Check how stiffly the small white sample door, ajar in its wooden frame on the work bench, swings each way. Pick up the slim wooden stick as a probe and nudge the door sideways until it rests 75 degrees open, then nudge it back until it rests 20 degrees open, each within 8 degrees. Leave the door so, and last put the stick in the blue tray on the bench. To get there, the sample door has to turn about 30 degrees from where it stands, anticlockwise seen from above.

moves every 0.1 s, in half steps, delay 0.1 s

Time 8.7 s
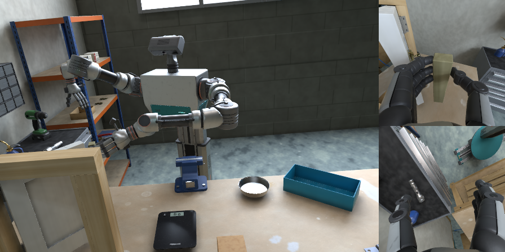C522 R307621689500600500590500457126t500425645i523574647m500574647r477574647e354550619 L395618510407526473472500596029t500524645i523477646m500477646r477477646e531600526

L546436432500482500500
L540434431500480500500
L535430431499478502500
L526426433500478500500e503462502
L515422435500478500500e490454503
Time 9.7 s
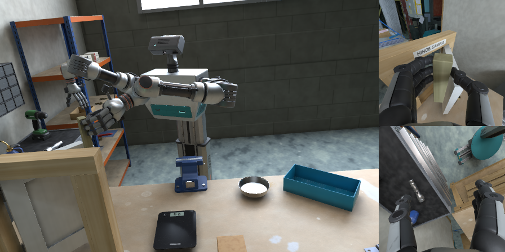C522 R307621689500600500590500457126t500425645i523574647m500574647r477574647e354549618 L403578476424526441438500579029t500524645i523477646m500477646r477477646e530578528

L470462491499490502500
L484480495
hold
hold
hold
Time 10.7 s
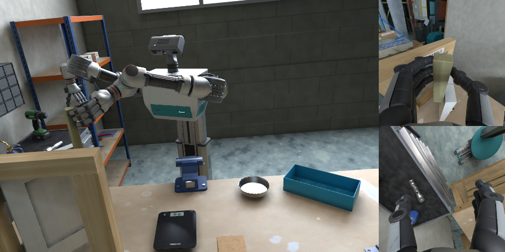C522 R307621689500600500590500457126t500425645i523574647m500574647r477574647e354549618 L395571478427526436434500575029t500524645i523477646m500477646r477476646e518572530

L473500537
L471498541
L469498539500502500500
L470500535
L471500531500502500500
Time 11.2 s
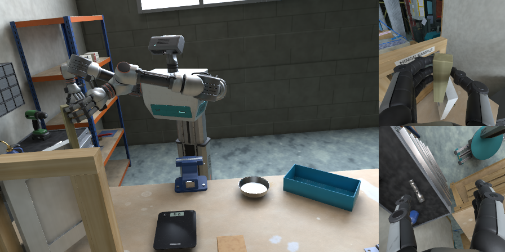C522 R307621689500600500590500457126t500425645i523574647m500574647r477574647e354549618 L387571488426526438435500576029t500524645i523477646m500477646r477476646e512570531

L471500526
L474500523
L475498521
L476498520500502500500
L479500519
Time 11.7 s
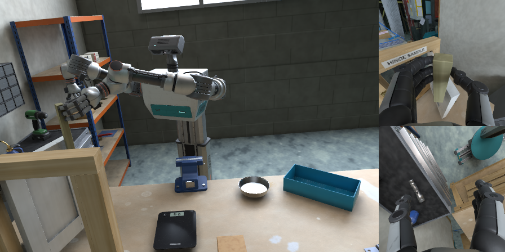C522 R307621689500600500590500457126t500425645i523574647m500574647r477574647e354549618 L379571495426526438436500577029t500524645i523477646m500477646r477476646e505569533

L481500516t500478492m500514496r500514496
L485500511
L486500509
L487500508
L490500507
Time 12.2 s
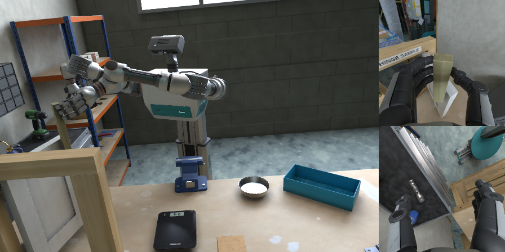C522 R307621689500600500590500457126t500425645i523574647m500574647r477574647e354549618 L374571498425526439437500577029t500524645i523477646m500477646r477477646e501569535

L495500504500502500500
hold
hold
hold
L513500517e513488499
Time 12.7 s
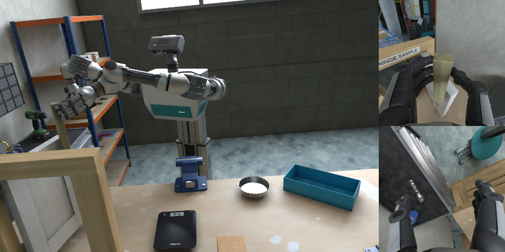C522 R307621689500600500590500457126t500425645i523574647m500574647r477574647e354549618 L373571499425526439437500578029t500524645i523477646m500477646r477477646e499569535

L525498538
L527498559
L519498576
L493500581
L460500575
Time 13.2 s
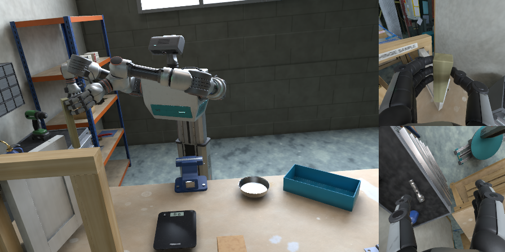C522 R307621689500600500590500457126t500425645i523574647m500574647r477574647e354549618 L378571513425525439437500578029t500524645i523477646m500477646r477477646e504566535

L429500560
L410500539
L410500509
L422500478
L443500449
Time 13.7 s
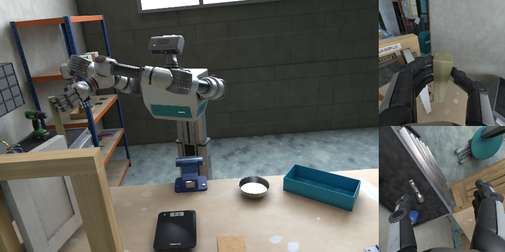C522 R306621689500600500590500457126t500425645i523574647m500574647r477574647e354549618 L357571523425526439437500578029t500524645i523477646m500477646r477477646e485564543

L464500430
L486500431
L501500444
L515500462
L526498474
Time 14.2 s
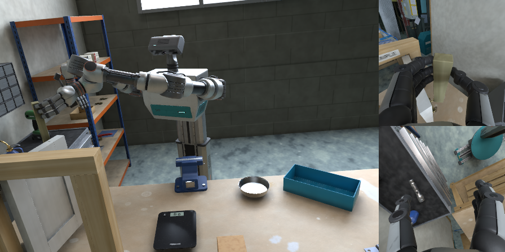C522 R307621689500600500590500457126t500425645i523574647m500574647r477574647e354549618 L351571507425526439437500578029t500524645i523477646m500477646r477477646e477569547

L532498483
L535500486
L541500485
L547500482500498500500
L554500477
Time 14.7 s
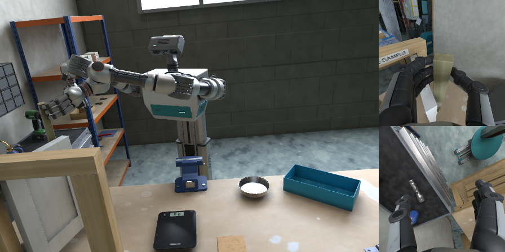C522 R307621689500600500590500457126t500425645i523574647m500574647r477574647e354549618 L361571503425526439437500578029t500524645i523477646m500477646r477477646e486569541

L559498473
L558498471
L555500465
L550500465
L546500464
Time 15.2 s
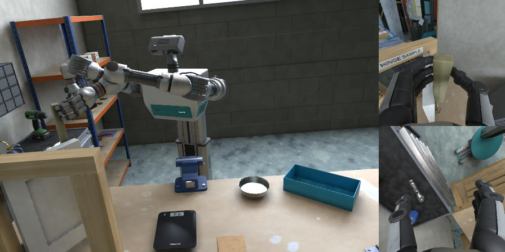C522 R307621689500600500590500457126t500425645i523574647m500574647r477574647e354549618 L377571495425525439436500577029t500524645i523477646m500477646r477477646e501570534

L541500463
L539500464500498500500
L536500464
L531500463
L527500466
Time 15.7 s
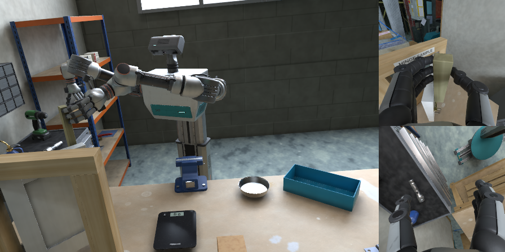C522 R307621689500600500590500457126t500425645i523574647m500574647r477574647e354549618 L388571485426525438436500577029t500524645i523477646m500477646r477477646e511572531

L525498466
L522500469
L521500471
L517500473
L514500473
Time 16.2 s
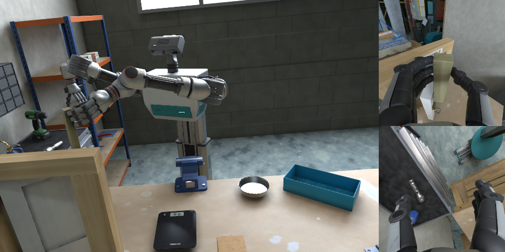C522 R307621689500600500590500457126t500425645i523574647m500574647r477574647e354549618 L394571476426525438436500577029t500524645i523477646m500477646r477477646e516574530

L512500477500498500500
L511500478
L508500481
L509500484
L507500487
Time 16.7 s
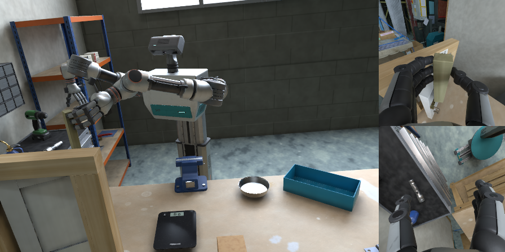C522 R307621689500600500590500457126t500425645i523574647m500574647r477574647e354549618 L397571470426526437435500576029t500524645i523477646m500477646r477477646e518575529

L505498489
hold
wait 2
L500500500
L499498502
L497494510503500500500
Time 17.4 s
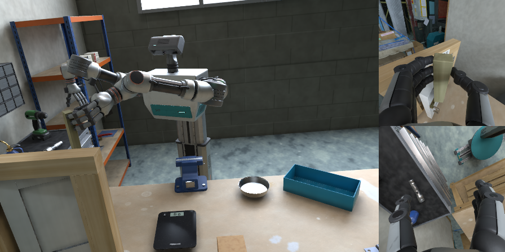C522 R307621689500600500590500457126t500425645i523574647m500574647r477574647e354549618 L398571468426526437435500576029t500524645i523477646m500477646r477477646e518576529

L500490520507498497500
L518500520515494493500e514478505
L539516518521492491500
L561532512527490490500
L576548503533488489500
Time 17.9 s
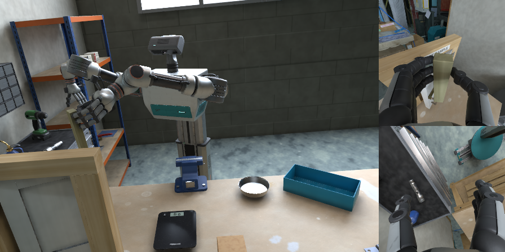C522 R307621689500600500590500457126t500425645i523574647m500574647r477574647e354549618 L402572473430535438432495573029t500524645i523477646m500477646r477477646e521572530

L583556498535486489500
L584558497535486489500
L583560498535486489500
L584562497534486490500
L585562495534484490500
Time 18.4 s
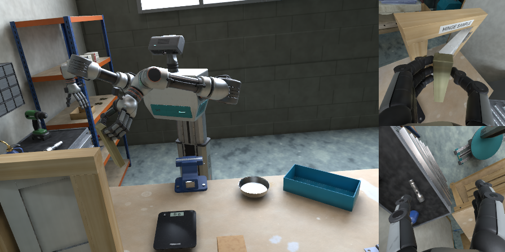C522 R307621689500600500590500457126t500425645i523574647m500574647r477574647e354549618 L424587473442559444422480560029t500524645i523477646m500477646r477477646e534575529

L586564493534484490500
L586566493534484490500
L585566492534484490500
L585566492534482490500
L586566493533480489500
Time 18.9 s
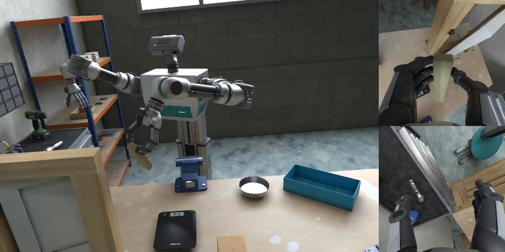C522 R307621689500600500590500457126t500425645i523574647m500574647r477574647e354549618 L448605472455579458413471540029t500524645i523477646m500477646r477477646e547581529

L585566495533482489500
L584564494533482489500
L584564494533480489500
L584566494531480488500
L582566495530480489500
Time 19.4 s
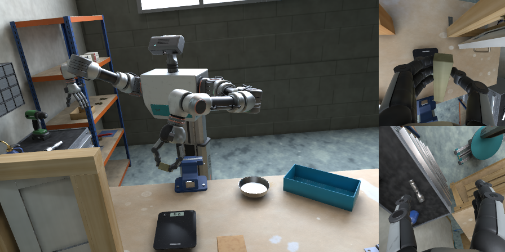C522 R307621689500600500590500457126t500425645i523574647m500574647r477574647e354549618 L472623471469592478405471514029t500524645i523477646m500477646r477477646e556588531

L582564495530480489500e521514505
L581564497531480488500
L580564499529480487500
L579568500529480487500
L577564499529480487500
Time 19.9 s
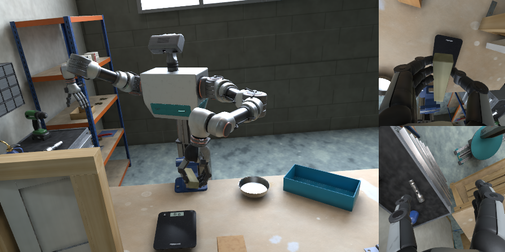C522 R307621689500600500590500457126t500425645i523574647m500574647r477574647e354548618 L495641471481598500403481488029t500524645i523477646m500477646r477477646e561593532

L576562501528482486500
L569558503525482486500
L554544504520486490500
L536530504513492492500
L516514502506496495500
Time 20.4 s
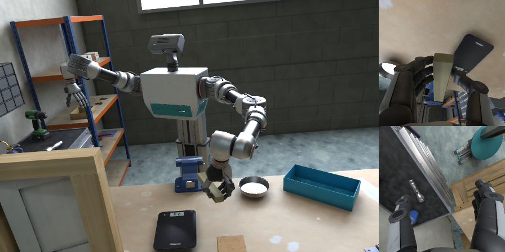C522 R307621689500600500590500457126t500425645i523574647m500574647r477574647e354548618 L514657472489597522405497469029t500524645i523477646m500477646r477477646e561599532

L504504501
L500500500501500498500
hold
hold
B500500501
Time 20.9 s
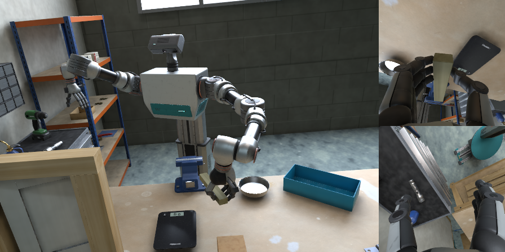C522 R307621689500600500590500457126t500425645i523574647m500574647r477574647e354548618 L516659473491596525406500467029t500524645i523477646m500477646r477477646e559600532

B499503507
B496509519
B493516534
L510502500 B491522547
B489527557
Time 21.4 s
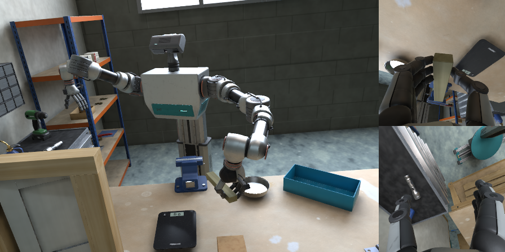C522 R308622679501600500593500462126t500425645i523574647m500574647r477574647e360548611 L529659475491597524408501462029t500524645i523477646m500477646r477477646e571600536

B489531565
B490534570
B491536572
B493536572
B496535569
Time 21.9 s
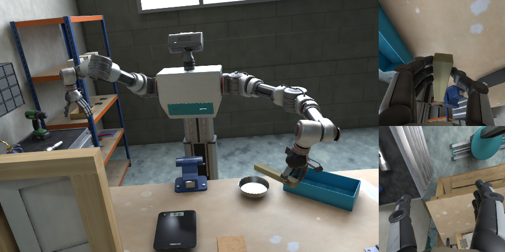C522 R329621636500600501599500486126t500425645i523574647m500574647r477574647e395548583 L594659493484597521420500440029t500524645i523477646m500477646r477477646e618600562

Lt500478492i500513496m500514495r500513496 B498532563
B499527554
B501521544
B501515531
B501508517
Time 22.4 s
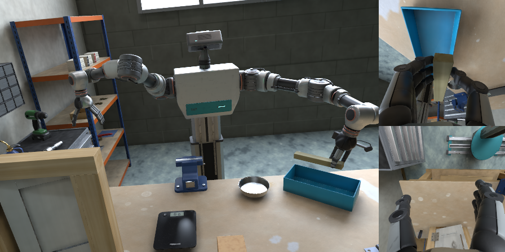C522 R357620598499600501600501509126t500425645i523574647m500574647r477574647e433548561 L648660518479596517436500423029t500524645i523478646m500478646r477477646e654600591

hold
hold
hold
hold
hold
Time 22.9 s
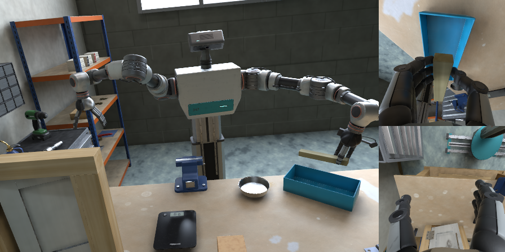C522 R360621593500600500599500512126t500425645i523574647m500574647r477574647e437548559 L652659522480596516438500422029t500524645i523478646m500478646r477477646e658600595

hold
hold
hold
hold
hold
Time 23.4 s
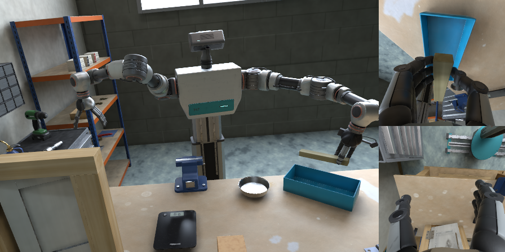C522 R360621593500600500599500512126t500425645i523574647m500574647r477574647e438548559 L653660522479596516438500422029t500524645i523478646m500478646r477477646e658600595

L496520499
L492546497
L492574494502500501500
L492592494500502503500
L495602496
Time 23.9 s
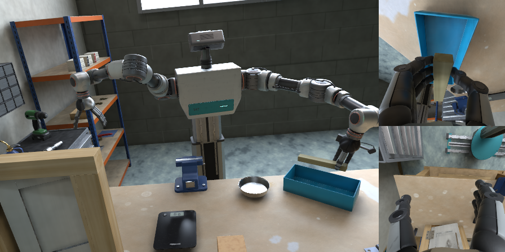C522 R360621593500600500599500512126t500425645i523574647m500574647r477574647e438548559 L652669522479596517438500422029t500524645i523478646m500478646r477477646e656604594

L498602499500500500500
L499588502
L499572502
L500554500
L500540500
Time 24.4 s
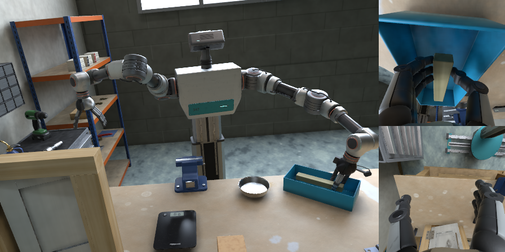C522 R360621593500600500599500512126t500425645i523574647m500574647r477574647e438548559 L651694521478596518437500422029t500524645i523478646m500478646r477477646e650617590

L500526500
L500518500
L500508500
L500502500
hold
